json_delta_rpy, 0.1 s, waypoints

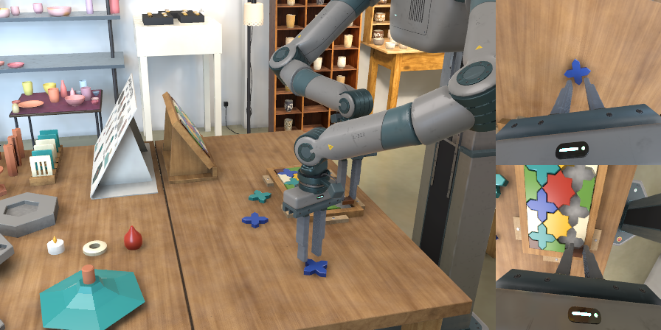R 324 128 49, 0 0 -100, -100 0 0, 23. L 514 357 34, -1 0 -100, 94 35 -1, 30. Base. Camera 893 1299 683, -22 -89 -40, -97 24 1

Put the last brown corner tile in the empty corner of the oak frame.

{"right": {"position": {"x": -0.2, "y": 0.1, "z": -12.7}, "rotation": {"roll": 0.1, "pitch": 0.0, "yaw": 0.0}, "grip": 0.00}, "left": {"position": {"x": 0.2, "y": 0.8, "z": -14.3}, "rotation": {"roll": 0.0, "pitch": -0.5, "yaw": -0.4}}, "base": {"forward": -0.4, "left": -0.5, "turn_left": 0.0}}
